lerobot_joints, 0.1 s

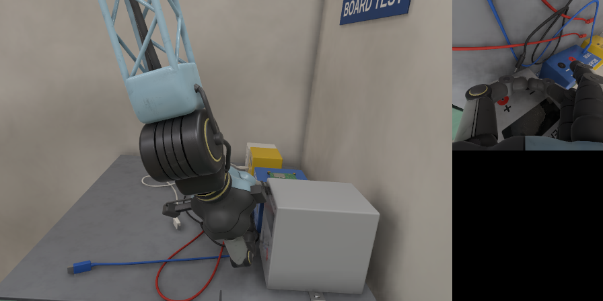R joints 30 65 -6 96 -74 -38 0, 780 -312 50, 64 22 -74, 44 68 59, 0, tips 0 -11 157, 30 88 179, 0 9 159, -30 100 175. Torso joints 683. Camera 413 -744 378, 55 79 -29, 83 -55 7
{"j1.pos": 30.0, "j2.pos": 65.0, "j3.pos": -6.0, "j4.pos": 96.3, "j5.pos": -74.0, "j6.pos": -38.5, "j7.pos": 0.1, "grip.pos": 0, "thumb_x.pos": 0.0, "thumb_y.pos": -11.5, "thumb_z.pos": 157.2, "index_x.pos": 30.3, "index_y.pos": 88.3, "index_z.pos": 179.2, "middle_x.pos": 0.0, "middle_y.pos": 9.0, "middle_z.pos": 158.9, "ring_x.pos": -30.3, "ring_y.pos": 100.0, "ring_z.pos": 175.2, "t1.pos": 682.8}

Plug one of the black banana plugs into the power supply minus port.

{"j1.pos": 29.9, "j2.pos": 64.6, "j3.pos": -5.9, "j4.pos": 97.6, "j5.pos": -72.7, "j6.pos": -38.6, "j7.pos": -1.4, "grip.pos": 1, "thumb_x.pos": 0.0, "thumb_y.pos": -15.4, "thumb_z.pos": 157.2, "index_x.pos": 30.3, "index_y.pos": 105.4, "index_z.pos": 170.5, "middle_x.pos": 0.0, "middle_y.pos": 12.9, "middle_z.pos": 159.4, "ring_x.pos": -30.3, "ring_y.pos": 110.0, "ring_z.pos": 168.4, "t1.pos": 682.8}
